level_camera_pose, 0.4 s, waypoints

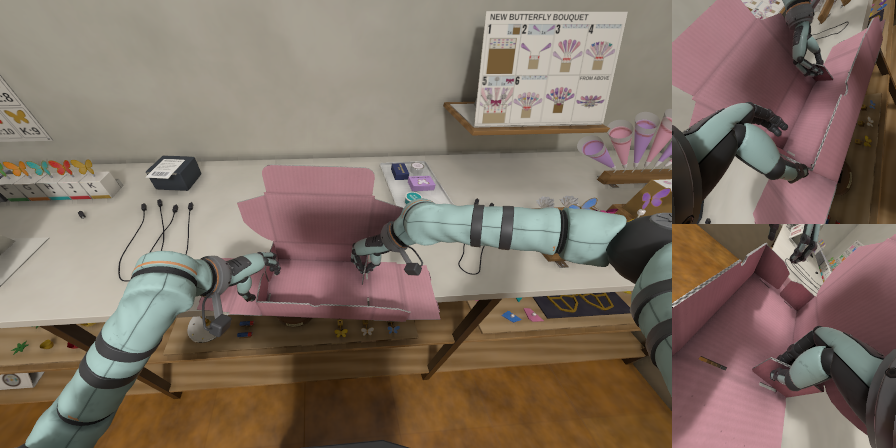R 72 505 363, 0 100 0, -95 0 31, 0, tips 13 32 104, 18 40 105, 7 42 104. L -143 451 287, 10 98 16, -55 19 -81, 55, tips 12 -6 104, 18 -74 105, 3 -74 105. Base. Camera 1369, 1 70 71, 100 -1 0
R518626341500600500405500531000t500500500i500500500m500500500 L464613322510598516445519419055t500500500i500500500m500500500 B500500500

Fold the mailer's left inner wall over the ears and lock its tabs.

R518629341500600500405500530001t505530483i497479488m497493496 L441616335500600500441500419056t500501501i500499500m501499501 B500499500
